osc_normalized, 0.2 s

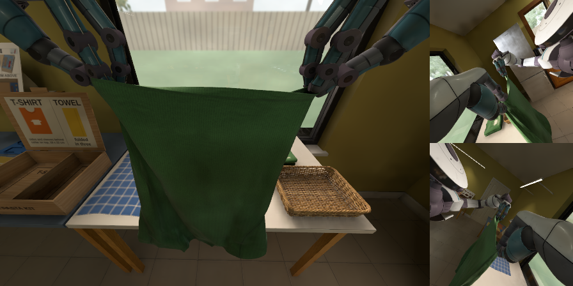R 444 -148 540, 5 47 -88, 10 88 47, 0, tips 16 49 153, 26 61 154, 7 60 155. L 452 153 539, 3 -47 -88, -7 88 -47, 0, tips 23 -49 153, 39 -61 155, 6 -61 154. Base. Head 0 35. Camera 233 0 581, 82 0 -57, 0 -100 0

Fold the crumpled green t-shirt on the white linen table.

[0.000, 0.000, 0.000, 0.000, 0.000, 0.000, 1.00, 0.000, 0.000, 0.000, 0.000, 0.000, 0.000, 0.000, 0.000, 0.000, 0.000, 0.000, 0.000, 0.000, 0.000, 0.000, 1.00, 0.000, 0.000, 0.000, 0.000, 0.000, 0.000, 0.000, 0.000, 0.000, 0.000, 0.000, 0.000, 0.000, 0.000]
